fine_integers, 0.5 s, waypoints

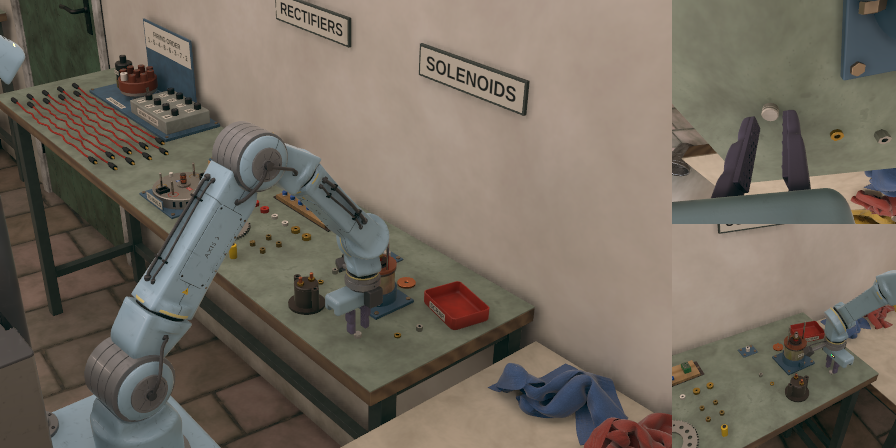R 554 10 29, 0 0 -100, 100 0 0, 23. Camera -399 -1164 1080, 53 70 -48, 79 -61 -1
55427,1017,2866,22182,22217,-63,2296

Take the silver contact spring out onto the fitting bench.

63947,6901,19080,22187,22235,-99,2295
